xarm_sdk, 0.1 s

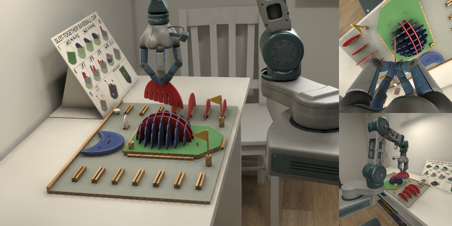R 507 13 935, 0 0 -100, 91 41 0, 6, tips 0 -12 156, 12 0 157, 0 13 157, -12 0 157. Base. Camera -162 1407 1426, 39 -84 -36, -91 -41 -5
arm.set_servo_cartesian([507.1, 12.8, 934.9, -179.9, 0.2, 114.1])
arm.set_gripper_position(33)
arm.move_thumb(0.0, -12.5, 156.2)
arm.move_index(12.2, 0.0, 157.0)
arm.move_middle(0.0, 12.8, 156.5)
arm.move_ring(-11.8, 0.0, 157.3)
base.move(0.0, 0.0, 0.0)

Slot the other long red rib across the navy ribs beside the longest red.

arm.set_servo_cartesian([494.9, 33.0, 941.3, -180.1, 0.0, 123.3])
arm.set_gripper_position(0)
arm.move_thumb(0.0, -6.4, 152.9)
arm.move_index(0.6, 0.0, 150.8)
arm.move_middle(0.0, 3.0, 151.1)
arm.move_ring(-0.2, 0.0, 151.0)
